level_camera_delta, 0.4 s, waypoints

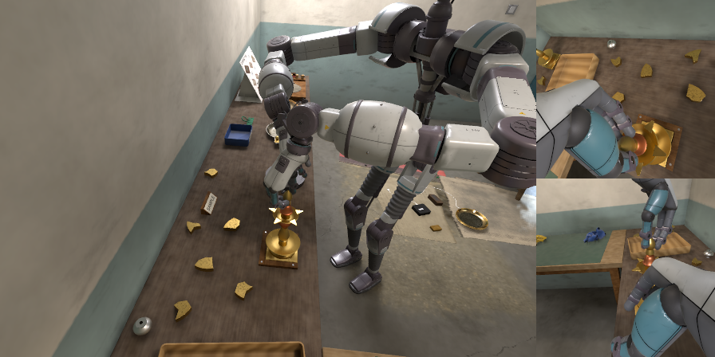R 158 617 867, 57 81 -18, -31 1 -95, 29, tips 21 24 153, 22 92 155, 9 54 93. L 76 579 668, 28 93 25, 68 -37 63, 21, tips 21 -34 153, 33 -74 154, 9 -75 154. Base. Camera 839, 2 61 79, 100 -4 0

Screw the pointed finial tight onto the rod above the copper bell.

R499500500500500500499t500500500i500500500m500500500 L499499505501594501485t501487497i499506498m500507497 B500500500
